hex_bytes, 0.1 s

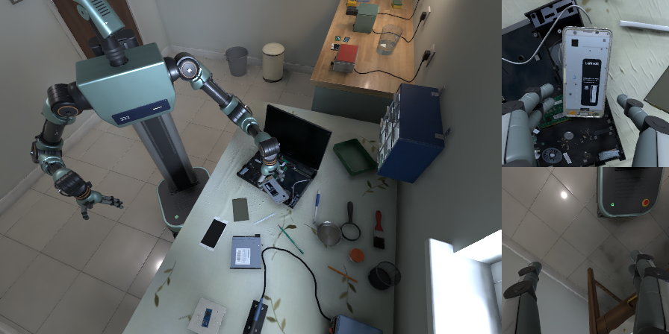R -709 971 499, 0 100 0, 91 0 42, 126, tips 0 -75 146, 12 74 147, -12 74 147. L 50 994 642, 5 100 -8, -86 0 -52, 94, tips 0 56 146, 12 -54 147, -12 -54 147. Camera 1804, -4 80 60, 100 5 0

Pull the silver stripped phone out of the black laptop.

8008008008008008000008008008008008008008008008007F47F981C8008008006878007518018008A28028008A2802
